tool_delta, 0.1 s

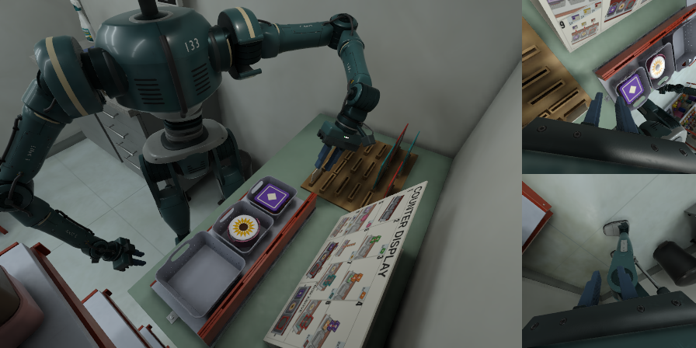R -508 943 473, 33 91 24, -43 -8 90, 30. L 166 516 540, -38 90 -22, -91 -41 -10, 24. Base. Camera 1509, -2 71 70, 100 3 0

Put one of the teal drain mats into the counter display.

R500500500 L493460478507493517500
